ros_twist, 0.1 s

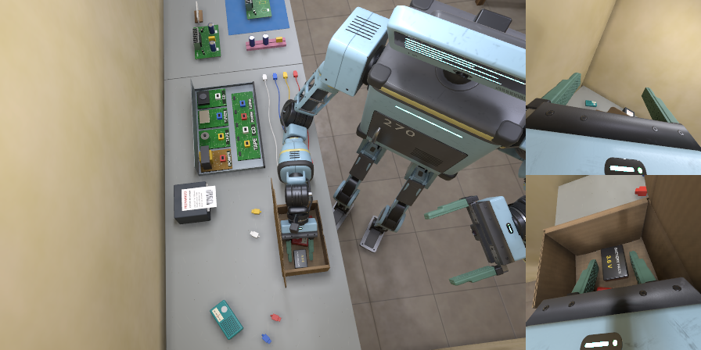R 491 -118 22, 63 47 -61, 60 -80 0, 56. L 447 122 554, 77 -64 -7, -60 -75 27, 110. Base. Camera 737 -47 1222, -32 -25 -91, -54 84 -4

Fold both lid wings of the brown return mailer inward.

right_twist: {linear: {x: -0.003, y: -0.004, z: 0.035}, angular: {x: 0.00, y: 0.00, z: 0.00}}
right_gripper: {position: 0.056}
left_twist: {linear: {x: 0.000, y: 0.000, z: 0.000}, angular: {x: 0.00, y: 0.00, z: 0.00}}
left_gripper: {position: 0.110}
cmd_vel: {linear: {x: 0.000, y: 0.000}, angular: {z: 0.00}}
